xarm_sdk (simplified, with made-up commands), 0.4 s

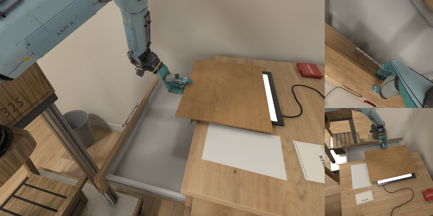R 573 477 855, 100 3 0, 0 0 -100, 21, tips 15 29 124, 21 65 125, 4 65 125, -13 66 122, -28 67 109. Camera 672 -172 1290, -24 72 -65, 96 29 -3
arm.set_servo_cartesian([573.4, 476.6, 854.7, -90.2, 0.1, -88.6])
arm.set_gripper_position(187)
arm.move_thumb(15.1, 28.8, 124.2)
arm.move_index(21.0, 64.8, 125.2)
arm.move_middle(3.7, 64.9, 125.2)
arm.move_ring(-12.6, 65.9, 122.0)
arm.move_little(-28.1, 67.1, 109.3)

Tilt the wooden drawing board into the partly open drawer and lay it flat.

arm.set_servo_cartesian([610.1, 477.5, 855.4, -90.2, 0.0, -89.8])
arm.set_gripper_position(118)
arm.move_thumb(15.2, 33.9, 124.2)
arm.move_index(21.0, 60.8, 125.2)
arm.move_middle(3.7, 59.9, 125.2)
arm.move_ring(-12.6, 59.9, 122.0)
arm.move_little(-27.1, 61.1, 109.3)
